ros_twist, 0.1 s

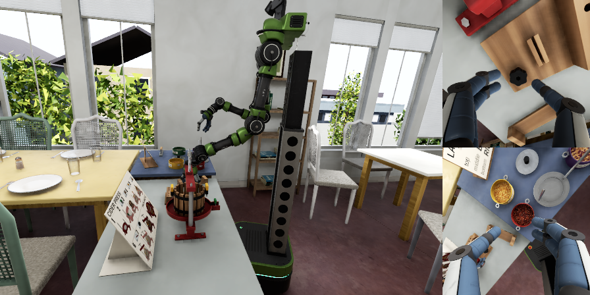R 507 -116 1067, 35 2 -94, -48 -85 -20, 51, tips 0 -35 145, 12 34 147, -12 34 147. L 472 285 786, -2 1 -100, 97 -25 -2, 51, tips 0 35 145, 12 -34 147, -12 -33 146. Base. Camera 120 1483 1386, 14 -95 -27, -99 -16 5

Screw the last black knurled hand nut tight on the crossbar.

right_twist: {linear: {x: 0.000, y: 0.000, z: 0.000}, angular: {x: 0.00, y: 0.00, z: 0.00}}
right_gripper: {position: 0.051}
right_thumb: {thumb_x: 0.000, thumb_y: 0.000, thumb_z: 0.000}
right_index: {index_x: 0.000, index_y: 0.000, index_z: 0.000}
right_middle: {middle_x: 0.000, middle_y: 0.000, middle_z: 0.000}
left_twist: {linear: {x: 0.002, y: -0.028, z: -0.060}, angular: {x: 0.00, y: 0.01, z: -0.09}}
left_gripper: {position: 0.051}
left_thumb: {thumb_x: 0.000, thumb_y: 0.000, thumb_z: 0.000}
left_index: {index_x: 0.000, index_y: 0.000, index_z: 0.000}
left_middle: {middle_x: 0.000, middle_y: 0.000, middle_z: 0.000}
cmd_vel: {linear: {x: 0.000, y: 0.000}, angular: {z: 0.00}}
